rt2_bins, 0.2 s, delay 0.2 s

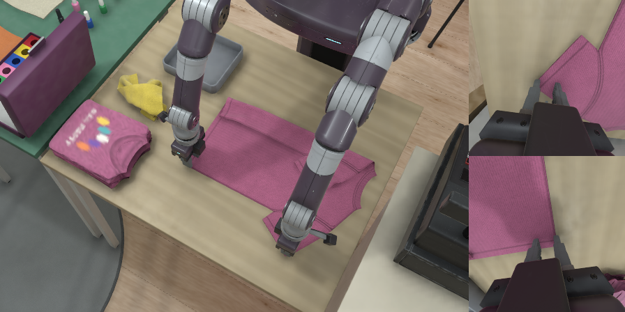R 485 -164 20, 0 0 -100, 100 1 0, 28. L 572 201 17, 0 0 -100, -100 -2 0, 28. Base. Camera 1016 298 1300, -41 -25 -88, -51 86 0

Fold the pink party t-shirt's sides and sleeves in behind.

0 128 128 126 128 128 128 179 128 128 126 128 128 128 179 128 128 128
